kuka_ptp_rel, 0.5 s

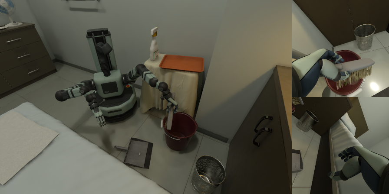R joints 111 33 98 105 70 25 -39, 571 -62 419, 34 11 -93, 89 28 36, 55, tips 13 5 104, 18 73 105, 3 73 105, -11 73 102. L joints 140 16 -3 56 35 -45 29, 631 440 442, 25 -26 -93, -34 -93 16, 32, tips 13 -16 104, 19 -60 105, 3 -61 106, -11 -57 103. Torso joints 9. Camera 1292 123 1191, -75 15 -64, 23 97 -5

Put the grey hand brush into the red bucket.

R: PTP_REL {A1 0.00, A2 0.03, A3 0.01, A4 0.05, A5 0.00, A6 0.01, A7 0.02}
R: GRIP(55.4)
L: PTP_REL {A1 -8.68, A2 1.84, A3 -14.52, A4 -16.83, A5 -3.96, A6 -19.90, A7 -7.31}
L: GRIP(17.4)
L: SET_thumb({thumb_x -0.9, thumb_y 1.0, thumb_z 0.8})
